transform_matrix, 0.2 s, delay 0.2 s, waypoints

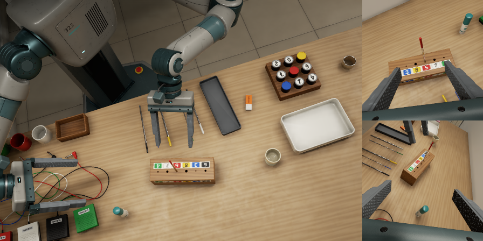R 490 -416 273, 51 60 -62, 85 -46 25, 128. L 618 -148 196, 33 -52 -79, -84 -53 0, 90. Camera 952 -306 1185, -33 21 -92, 78 61 -14
right matrix: 0.135 0.852 0.506 0.490 0.658 -0.459 0.597 -0.416 0.741 0.252 -0.622 0.273; gripper: 0.128
left matrix: 0.421 -0.845 0.330 0.618 -0.668 -0.535 -0.518 -0.148 0.614 -0.003 -0.789 0.196; gripper: 0.090

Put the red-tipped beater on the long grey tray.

right matrix: 0.133 0.852 0.506 0.490 0.658 -0.458 0.597 -0.415 0.741 0.254 -0.622 0.273
left matrix: 0.424 -0.840 0.337 0.624 -0.660 -0.542 -0.520 -0.160 0.620 -0.002 -0.785 0.188
